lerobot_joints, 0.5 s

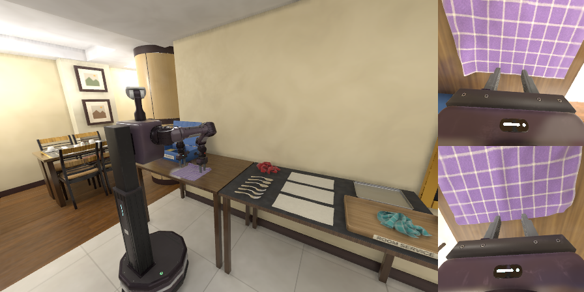R joints 95 29 -121 90 -59 5 61, 497 -146 40, 0 4 -100, 100 0 0, 45. L joints 94 24 -121 88 -59 5 65, 499 111 39, 0 -4 -100, -100 0 0, 45. Torso joints 751. Base. Camera -591 -1064 656, 80 54 -26, 55 -83 -3
{"right_j1.pos": 94.5, "right_j2.pos": 29.2, "right_j3.pos": -121.3, "right_j4.pos": 90.2, "right_j5.pos": -59.0, "right_j6.pos": 4.7, "right_j7.pos": 61.2, "right_grip.pos": 41, "left_j1.pos": 94.1, "left_j2.pos": 23.8, "left_j3.pos": -120.8, "left_j4.pos": 88.2, "left_j5.pos": -58.8, "left_j6.pos": 5.2, "left_j7.pos": 64.5, "left_grip.pos": 41, "t1.pos": 751.0, "forward.pos": 0.0, "left.pos": 0.0, "turn_left.pos": 0.0}

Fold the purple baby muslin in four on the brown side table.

{"right_j1.pos": 91.2, "right_j2.pos": 28.4, "right_j3.pos": -122.1, "right_j4.pos": 88.2, "right_j5.pos": -56.7, "right_j6.pos": 2.9, "right_j7.pos": 60.2, "right_grip.pos": 41, "left_j1.pos": 90.8, "left_j2.pos": 23.1, "left_j3.pos": -121.7, "left_j4.pos": 86.4, "left_j5.pos": -56.6, "left_j6.pos": 3.3, "left_j7.pos": 63.8, "left_grip.pos": 41, "t1.pos": 750.8, "forward.pos": -0.2, "left.pos": -0.1, "turn_left.pos": 0.0}
